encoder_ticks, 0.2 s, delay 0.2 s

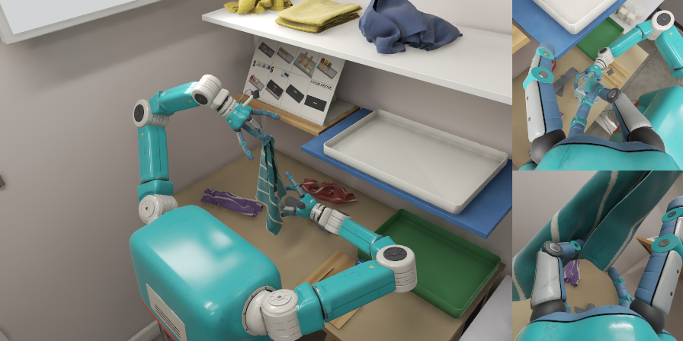R joints 91 46 -88 103 -138 -35 -43, 413 74 242, -18 97 14, 98 18 -1, 52, tips 0 -32 123, 97 0 108, 0 33 123, -96 0 109. L joints 142 72 -74 104 -52 70 -14, 358 80 495, 42 -58 -69, -16 -80 58, 0, tips 0 1 124, 76 0 122, 0 -9 125, -75 0 122. Torso joints 304. Base. Camera -340 -722 1153, 51 62 -59, 73 -68 -8
3082,2571,1046,3222,482,1655,1553,52,0,-32,123,97,0,108,0,33,123,-96,0,109,3667,2866,1210,3236,1454,2846,1890,0,0,1,124,76,0,122,0,-9,125,-75,0,122,304,0,0,2048

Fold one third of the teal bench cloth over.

3036,2588,1102,3262,530,1749,1487,52,0,-32,123,97,0,109,0,33,123,-96,0,109,3667,2866,1210,3236,1454,2846,1890,0,0,-19,110,75,0,122,0,21,104,-75,0,122,304,0,0,2048
